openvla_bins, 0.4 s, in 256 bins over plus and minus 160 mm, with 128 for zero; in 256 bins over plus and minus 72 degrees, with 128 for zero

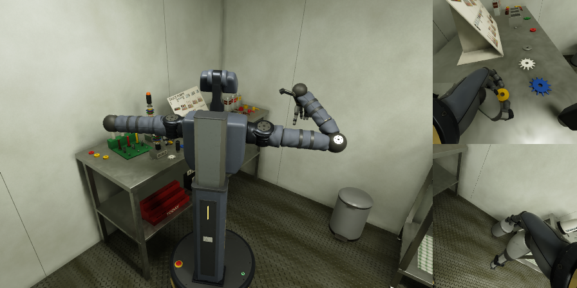R 467 -136 1438, -2 89 46, 63 -34 70, 96, tips 15 -12 123, 21 106 124, 4 106 125, -13 107 122, -28 104 102. L -310 -4 1758, 43 86 28, -30 43 -85, 22, tips 16 -21 106, 18 -70 108, 6 -45 65, -10 -42 58, -22 -41 52. Base. Camera 1613, 2 -89 -46

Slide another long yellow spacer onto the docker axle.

128 128 128 128 128 128 255 128 128 128 128 128 128 128 128 128 128 128 128 128 128 128 128 128 128 128 128 128 82 128 129 128 127 125 128 128 128 134 128 130 132 129 130 132 128 128 128
